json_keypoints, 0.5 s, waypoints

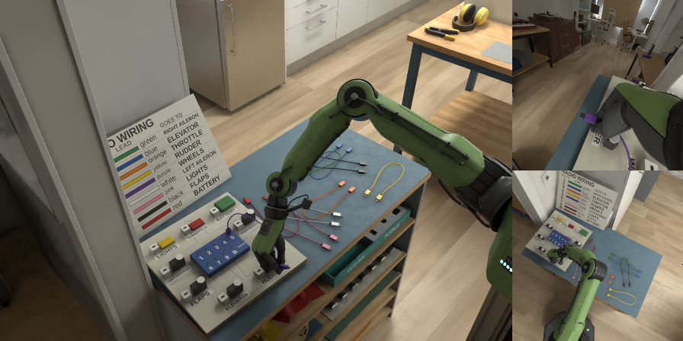R 473 -375 925, -13 33 -93, 95 30 -3, 0, tips 15 41 124, 17 51 125, 6 43 72, -10 40 64. Base. Camera 824 313 1941, -30 -69 -66, -90 44 -4
{"arm": {"points": [489.4, -414.5, 1037.1, 463.9, -377.6, 925.4, 483.0, -371.6, 924.8], "thumb": [14.5, 41.0, 124.3], "index": [17.2, 50.9, 125.5], "middle": [6.2, 43.5, 71.7], "ring": [-9.8, 40.3, 63.6]}, "base": [0.0, 0.0, 0.000]}

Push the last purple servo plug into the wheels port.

{"arm": {"points": [491.4, -419.7, 1048.8, 463.3, -379.4, 938.8, 482.5, -372.7, 938.3], "thumb": [15.4, 49.9, 122.6], "index": [18.1, 42.9, 123.1], "middle": [6.2, 43.5, 66.6], "ring": [-9.8, 41.3, 58.7]}, "base": [0.1, 0.0, 0.000]}
